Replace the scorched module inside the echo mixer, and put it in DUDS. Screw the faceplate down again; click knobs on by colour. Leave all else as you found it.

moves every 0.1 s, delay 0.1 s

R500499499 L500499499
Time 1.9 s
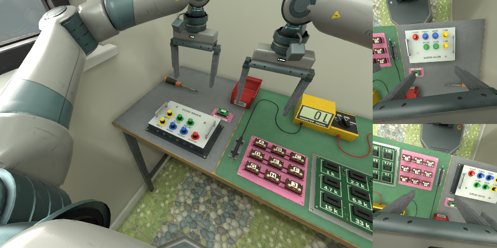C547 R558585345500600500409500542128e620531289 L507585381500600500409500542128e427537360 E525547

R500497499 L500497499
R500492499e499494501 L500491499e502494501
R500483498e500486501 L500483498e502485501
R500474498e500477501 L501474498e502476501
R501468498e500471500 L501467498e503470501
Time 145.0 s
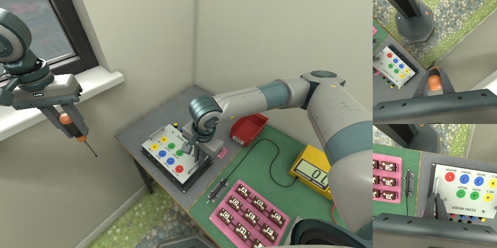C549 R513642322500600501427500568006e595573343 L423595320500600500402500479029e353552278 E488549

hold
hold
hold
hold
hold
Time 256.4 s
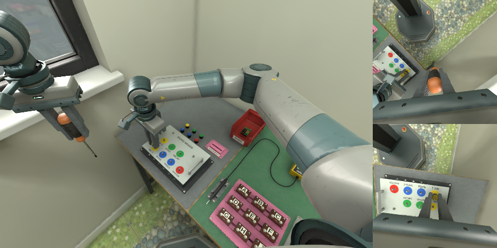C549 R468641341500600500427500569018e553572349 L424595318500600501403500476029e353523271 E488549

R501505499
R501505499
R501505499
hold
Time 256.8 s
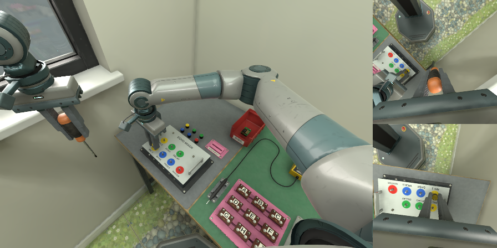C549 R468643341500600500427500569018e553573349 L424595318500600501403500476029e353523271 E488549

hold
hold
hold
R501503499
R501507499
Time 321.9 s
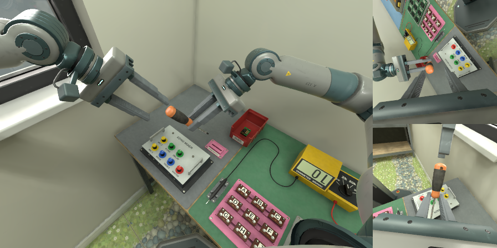C549 R502602335431571483476500597026e629571323 L475581329558580515422559481065e359531285 E488549

R498506524498507494500 L430518487495501523540e487488479
R497510540497511490500 L428521487494501524540e489488481
R496512547496514488500 L426522486494501525540e491489483
R497511546497514488500 L426522486494501525523e493491485
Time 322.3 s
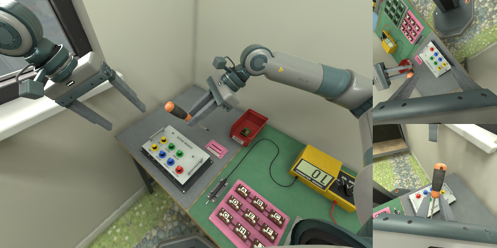C549 R501605346437576487486505599026e623570328 L453587325536593509410537479122e355528277 E488549

R498510540498512489500 L427521487494500525500e494493487
R499508535498511490500e478490517 L429520487494500525500e495494489
R499507534498510491500 L438516488495500522500
R499507534498510491500 L452512491496501517500
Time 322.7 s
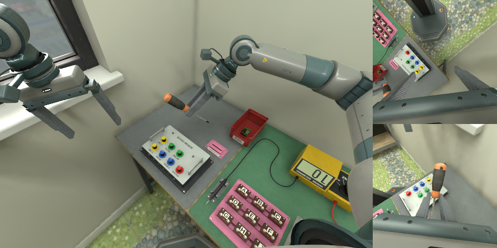C549 R501608359445583492500509600026e616567333 L430593321511599503403511478128e352525272 E488549

R498508534498510491500 L468508494498500512500
R498508533498511491500 L483504497499500507500
R498508533498511491500 L493502498
R499507533498511491500
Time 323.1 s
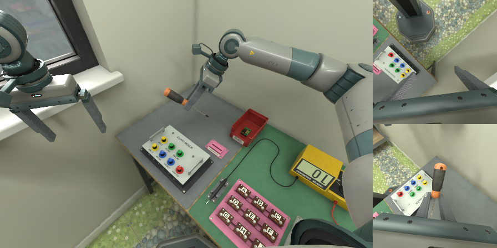C549 R500611370453588496513512599026e609564338 L422595320501600501402501478128e352525271 E488549

R499508533498510491500
R499507533498510491500 L500499499
R499507533498510491500
R499507533498510491500
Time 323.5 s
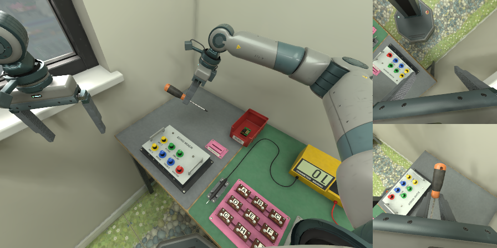C549 R500614381462592498525513596026e600562342 L422595319500600501402500478128e352525271 E488549

R499507533498510491500
R499507533498510491500
R500507533498510491500
R500507533498510491500
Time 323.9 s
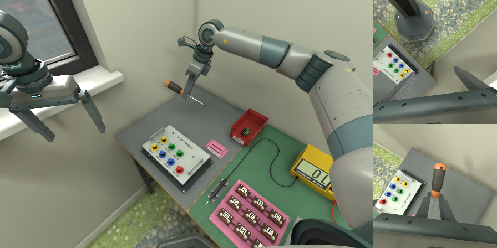C549 R499617392471596498537513592026e590560346 L422595319500600501402500478128e352525271 E488549

R499507533498510491500
R499507532498510491500
R499510534498512490500
R500515538498514488500
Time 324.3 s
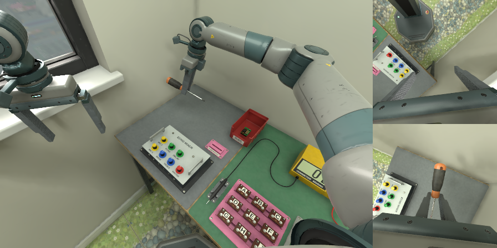C549 R499620403481598498548511587026e577558349 L422595319500600501402500478128e352525271 E488549

R501526535499516486500
R502539525500518485500
R503551513502516487500
R503558505502511491500
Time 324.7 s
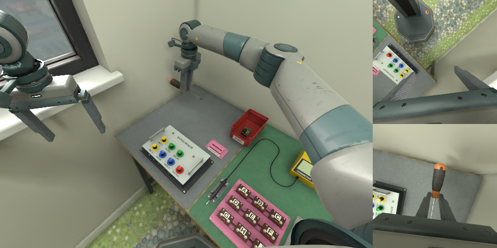C549 R499631412496600498565504576026e560560350 L422595319500600501402500478128e352525271 E488549

R503554501502506495500
R502543499
R501528499
hold
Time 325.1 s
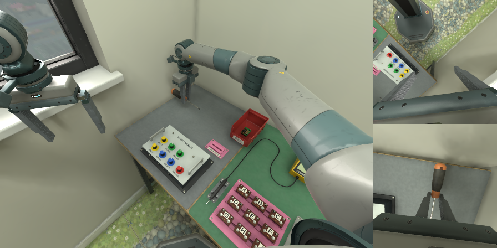C549 R499647413500600500569500573026e556568349 L422595319500600501402500478128e352525271 E488549

hold
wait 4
L502499499
R502498498 L503499499
hold
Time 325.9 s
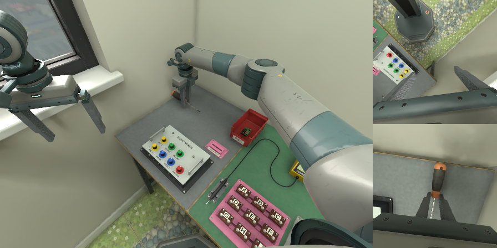C549 R499648413500600500569500573026e556569349 L423595319500600501402500478128e352525271 E488549

hold
hold
hold
R503504497
R505510495
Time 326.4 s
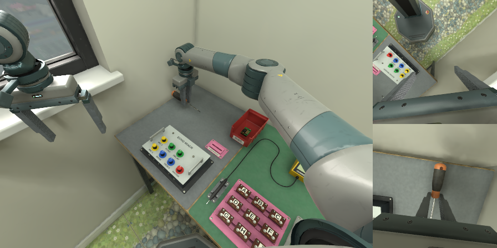C549 R500648413500600500569500573026e556569349 L423595319500600501402500478128e352525271 E488549

R506515493
R506516494
R504515495
R503512497
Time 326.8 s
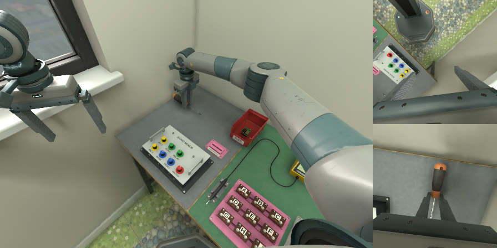C549 R501654411500600500569500573026e558572349 L423595319500600501402500478128e352525271 E488549

R501507498
R501503499
hold
hold
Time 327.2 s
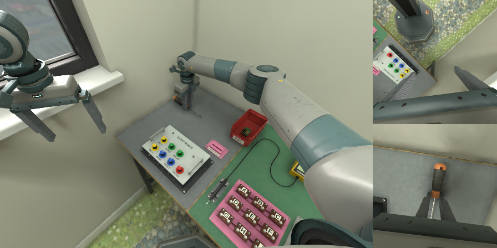C549 R501656411500600500569500573026e558573349 L423595319500600501402500478128e352525271 E488549

hold
R501499498500500501529
hold
hold
hold
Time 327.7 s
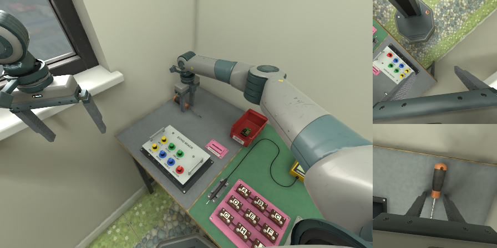C549 R501656411500600500569500573055e559573349 L423595319500600501402500478128e352525271 E488549

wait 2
R501495499
R501489499
R501480499
R501470499
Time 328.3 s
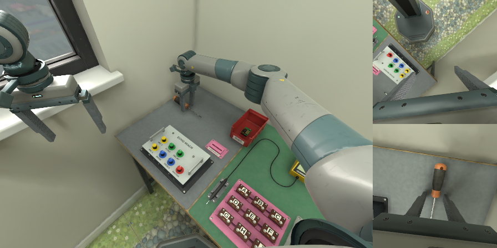C549 R502653411500600500569500573055e559572349 L423595319500600501402500478128e352525271 E488549

R501461499
R501454499
R501448498
R501442498
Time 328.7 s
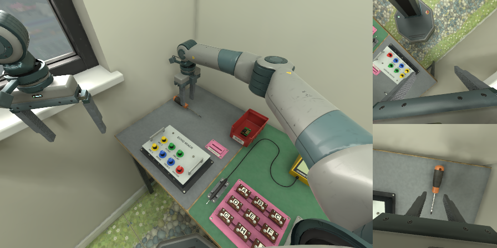C549 R502640411499600500569500573055e562565350 L423595319500600501402500478128e352525271 E488549

R501439498500500500540
R501439499500500500540
R501447499500500500540
R501459499500500500533
